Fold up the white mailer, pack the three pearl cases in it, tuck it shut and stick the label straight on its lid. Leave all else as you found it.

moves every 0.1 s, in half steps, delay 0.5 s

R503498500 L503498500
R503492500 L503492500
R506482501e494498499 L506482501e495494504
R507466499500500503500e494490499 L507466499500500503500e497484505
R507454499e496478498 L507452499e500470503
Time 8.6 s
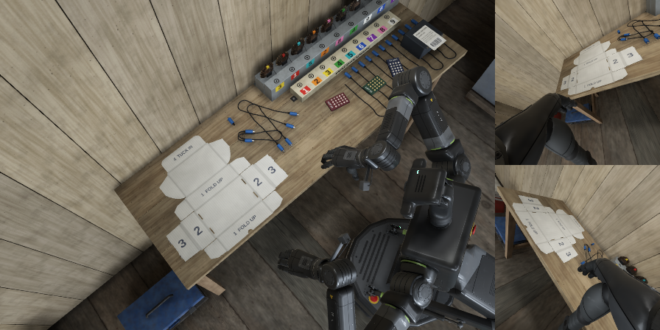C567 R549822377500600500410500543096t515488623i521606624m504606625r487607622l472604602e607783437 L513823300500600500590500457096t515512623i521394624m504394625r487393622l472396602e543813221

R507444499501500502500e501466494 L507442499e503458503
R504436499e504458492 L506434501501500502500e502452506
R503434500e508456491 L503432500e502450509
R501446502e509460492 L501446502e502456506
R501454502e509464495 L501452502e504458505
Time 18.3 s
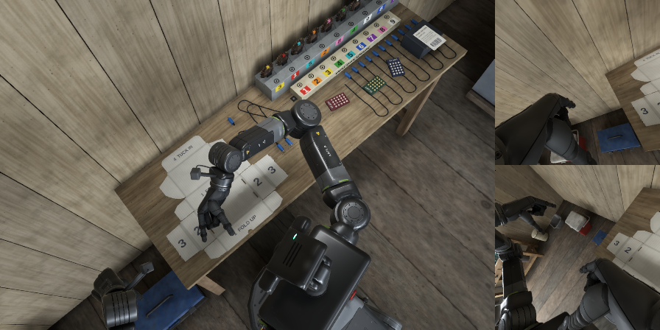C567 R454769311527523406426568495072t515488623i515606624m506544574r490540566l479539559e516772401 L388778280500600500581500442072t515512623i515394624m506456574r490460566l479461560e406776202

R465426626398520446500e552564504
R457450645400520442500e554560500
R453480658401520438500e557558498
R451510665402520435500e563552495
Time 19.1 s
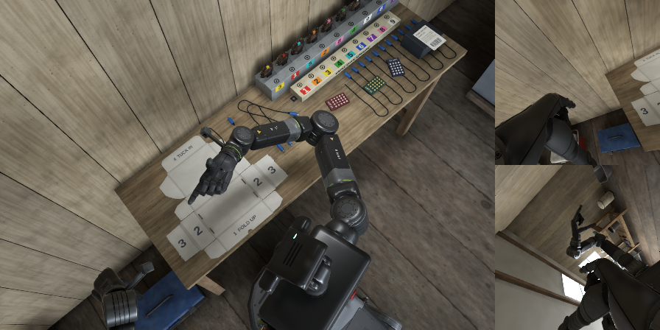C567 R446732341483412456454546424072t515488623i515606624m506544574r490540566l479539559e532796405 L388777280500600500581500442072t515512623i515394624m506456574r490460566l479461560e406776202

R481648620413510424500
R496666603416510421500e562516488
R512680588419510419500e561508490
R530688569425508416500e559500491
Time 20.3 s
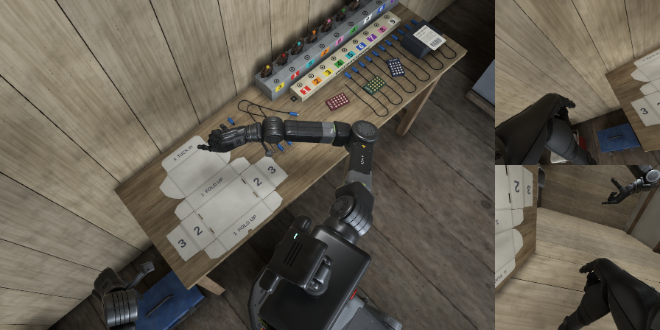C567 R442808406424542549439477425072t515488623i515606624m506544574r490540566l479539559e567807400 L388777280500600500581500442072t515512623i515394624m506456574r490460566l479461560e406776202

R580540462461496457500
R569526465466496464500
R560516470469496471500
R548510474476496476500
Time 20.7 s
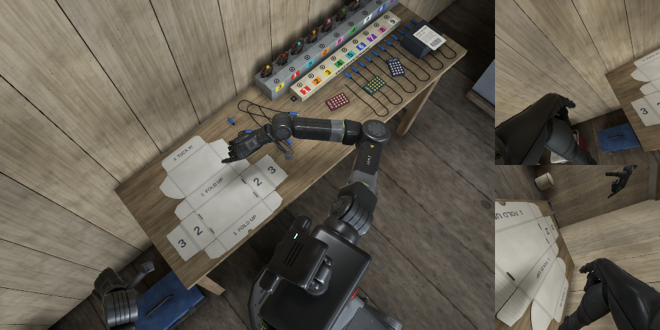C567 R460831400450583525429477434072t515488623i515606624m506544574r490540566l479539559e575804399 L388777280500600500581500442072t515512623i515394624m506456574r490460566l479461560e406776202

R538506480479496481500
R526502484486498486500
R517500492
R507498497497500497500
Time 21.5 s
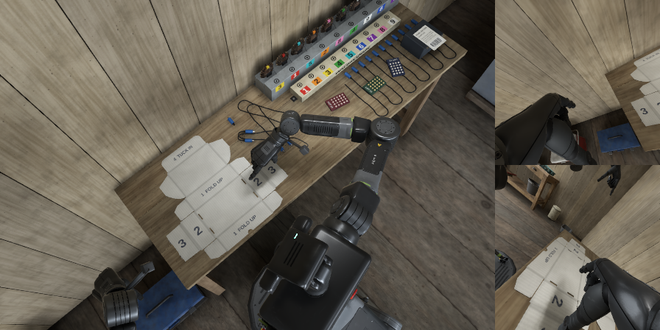C567 R482841388484598489424481438072t515488623i515606624m506544574r490540566l479539559e582798397 L388777280500600500581500442072t515512623i515394624m506456574r490460566l479461560e406776202

R508512488t500511502i500490502 L540556555500538500500
R512516483t500511501i500488501 L554578577500552500500
R512514483t500511499i500487495 L554578580500552500500
R513516484t500510494i500489491 L554580580502552499500
R513516484t500511488i500488484 L553578578502552499500
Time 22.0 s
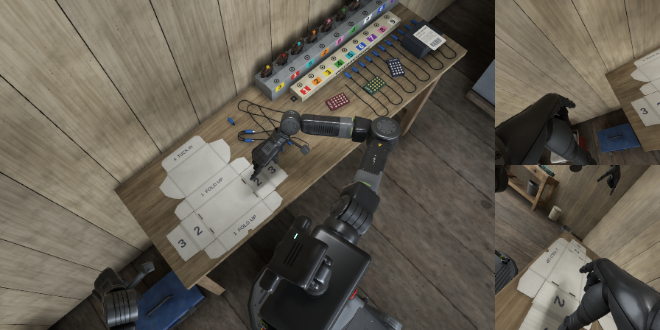C567 R483841388485598488424481438071t515488623i515605624m506544574r490540566l479539559e582798397 L388777280500600500581500441072t515512623i515394624m506456574r490460566l479461560e406776202

R512516486t501511484i501489487 L554580577502554499500
R510514484t501510488i501490492 L554578577500552500500
R512516483t501512493i501491498 L554578577500552500500e490540549
R512516483t499504498i500499499 L553578578503552500500
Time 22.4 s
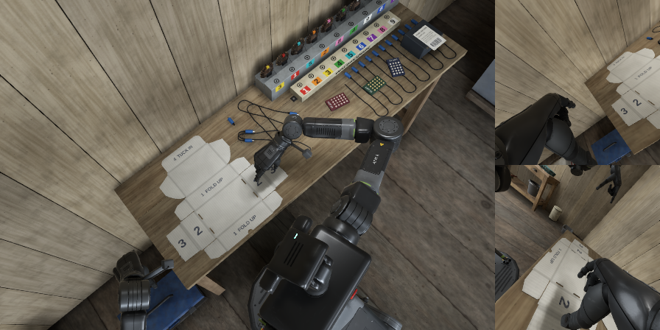C567 R485844385485598488424481438048t515502624i516588623m506544574r490540566l479539559e584796397 L398791294500600499559499419072t515512623i515394624m506456574r490460566l479461560e405781206

R513516484t500511496i501491496m500500498r500501498l500500499 L553578578503552500500
R512514483t500502500i500498500m500499500r500501500l500500501 L554580577502552499500
R512516483t501501500l500500501 L553578575500552500500
R510516484t501499501i500501502m500500501r500500501 L554578577502552499500
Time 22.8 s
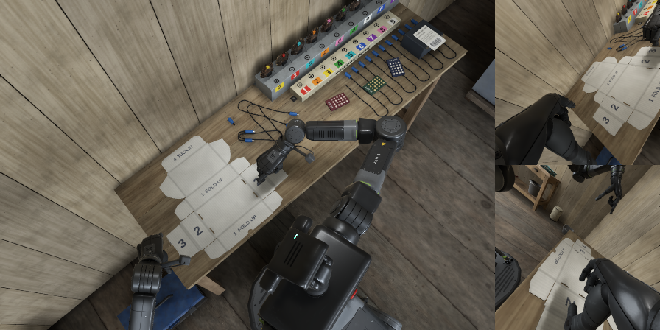C567 R487847383485598488424481438027t517517608i516574608m506544574r490540566l479539559e586794396 L408806308500600499528499404072t515512623i515394624m506456574r490460566l479461560e403790214

R512516486t500507498i501492497m500501498r500500498l500500499 L554576577503552500500
R510516484t500501500i500500499m500501500r500499500l500499500 L553578575502552499500
R510516484i500502500m500500501 L553578575500552500500
R510518484i499504502r500500501 L551578577500552500500
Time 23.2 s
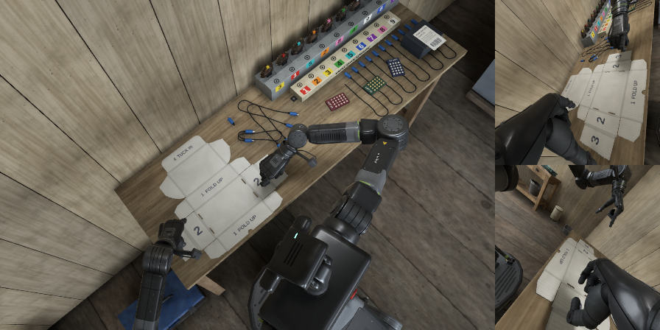C567 R490850380485598488424481438015t516525606i517568607m506543574r490541566l479539559e588791396 L418821323500600499494499400072t515512623i515394624m506456574r490460566l479461560e402798225

R510518484 L553580575503552500500
R509518485l500501500 L548582569503548500500
R506518485 L537594552503536500500
R503520487 L524600532501524502500
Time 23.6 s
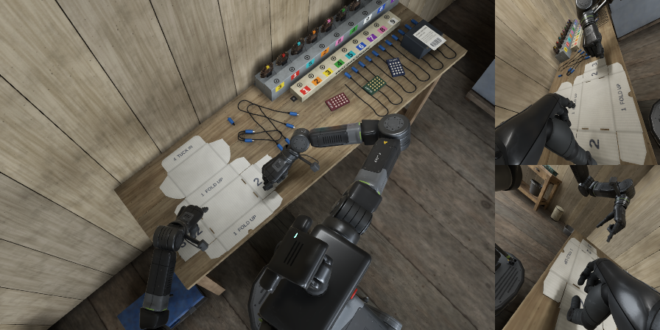C567 R492853377485598488424481438012t517527606i518566606m506544573r490540566l479539559e589790395 L428836338501600499461500408072t515512623i515394624m506456574r490460566l479461560e404806241

R501522489 L511582514
R499524493 L503552503e512516506
R498524494 L499532498
R496522495 L500526497
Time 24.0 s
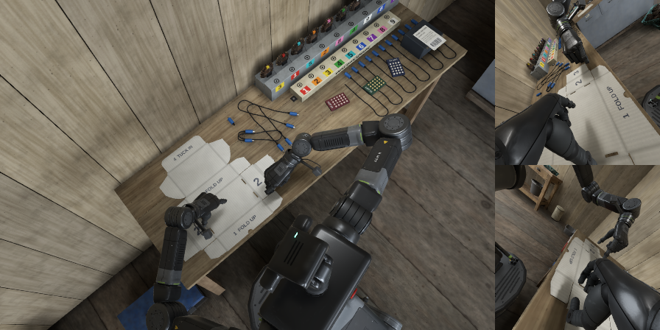C567 R493857375485598488424481438016t517525606i517569608m506543574r490540566l478539560e590789395 L438852352501600499434500425072t515512623i515394624m506456574r490460566l479461560e410813258

L500516497
R499506498
hold
Lt500498501
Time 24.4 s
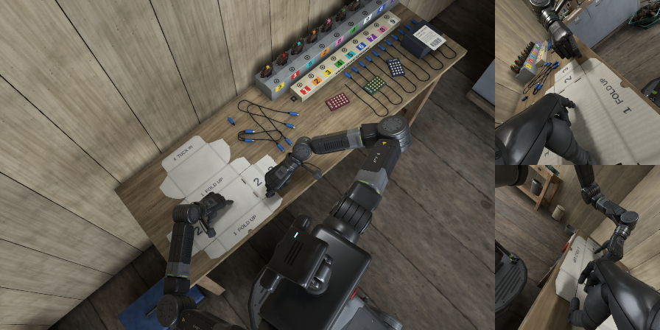C567 R494862373485598488424481438016t517525606i517569608m506543574r490540566l478539560e589791395 L440866355500600500428500430072t515512623i515394624m506456574r490460566l479461560e416819264

hold
Lt500497501
hold
R497496500 Lt500496501
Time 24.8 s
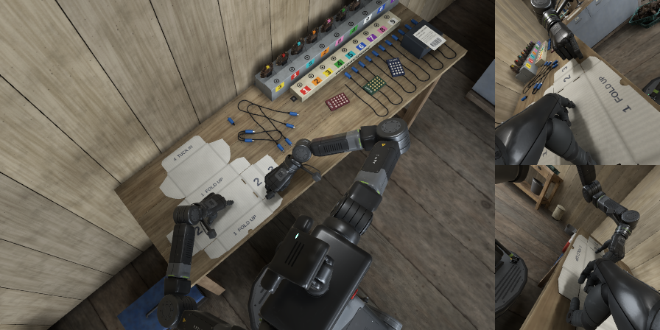C567 R493864373485598488424481438016t517525606i517569608m506543574r490540566l478539560e589794394 L440867355500600501428500430074t515514622i515395624m506456574r490460566l479461560e416820264

Lt501496501
R497496500
hold
Lt501495502
R499498498
R499502498
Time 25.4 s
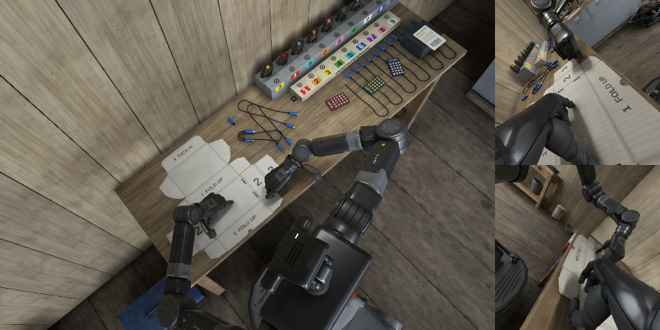C567 R493864373485598488424481438016t517525606i517569608m506543574r490540566l478539560e589795394 L440867355500600501429500430074t515514622i515394624m506456574r490460566l479461560e416820264

R499520496499498498500 Lt501495502
R498538494
R495538491 Lt501495502
R491524492
R488510492
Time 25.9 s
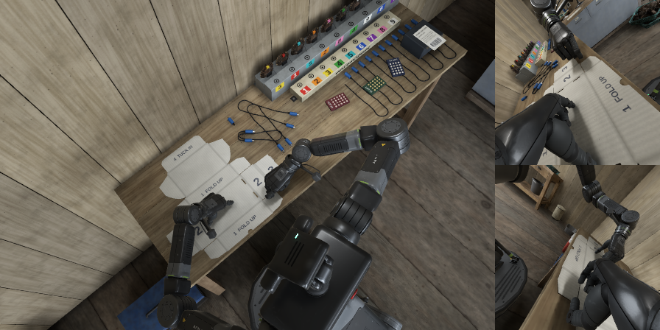C567 R493864373485598488424481438016t517525606i517569608m506543574r490540566l478539560e589794395 L440867355500600501428500430073t515513623i515394624m506456574r490460566l479461560e416820264

R487504490 Lt501494502
R490504490
hold
R495502494 Lt501494502
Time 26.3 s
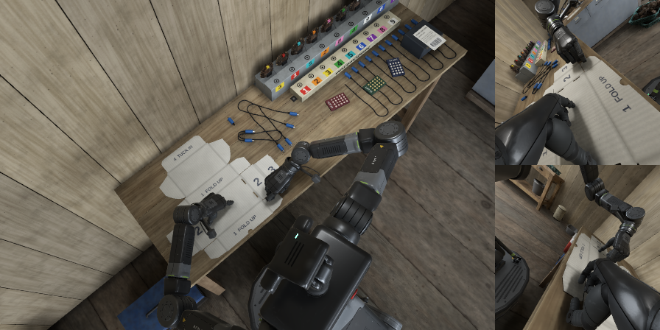C567 R493870372486598487424481438016t517525606i517569608m506543574r490540566l478539560e588799394 L440867355500600500428500430073t515513623i515394624m506456574r490460566l479461560e416820264

R495500494
R495496494
R495492494
R492484493t500502500 Li501500500
